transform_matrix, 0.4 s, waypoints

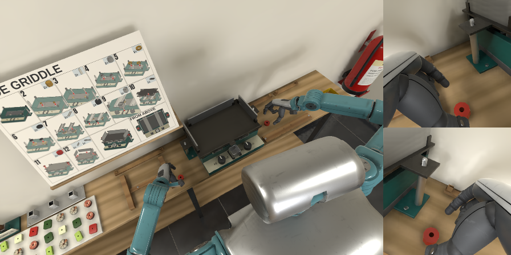R 491 -326 31, 0 41 -91, 100 0 0, 39, tips 15 10 124, 15 83 125, 6 43 74. L 453 209 32, 0 -42 -91, -100 0 0, 38, tips 15 -10 124, 15 -83 126, 6 -44 74. Base. Camera 71 209 912, 54 -16 -83, -45 -88 -12
right matrix: 0.001 1.000 -0.001 0.491 0.914 -0.001 0.406 -0.326 0.406 -0.001 -0.914 0.031; gripper: 0.039; thumb: 0.015 0.010 0.124; index: 0.015 0.083 0.125; middle: 0.006 0.043 0.074
left matrix: -0.001 -1.000 -0.003 0.453 -0.907 0.002 -0.422 0.209 0.422 0.002 -0.907 0.032; gripper: 0.038; thumb: 0.015 -0.010 0.124; index: 0.015 -0.083 0.126; middle: 0.006 -0.044 0.074
base: 0.000 0.000 0.000

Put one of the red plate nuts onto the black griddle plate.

right matrix: 0.001 1.000 0.000 0.488 0.911 -0.001 0.412 -0.327 0.412 -0.001 -0.911 0.029
left matrix: -0.003 -1.000 -0.003 0.448 -0.905 0.004 -0.425 0.211 0.425 0.001 -0.905 0.028; thumb: 0.015 -0.011 0.124; index: 0.015 -0.082 0.125
base: 0.000 0.001 0.000
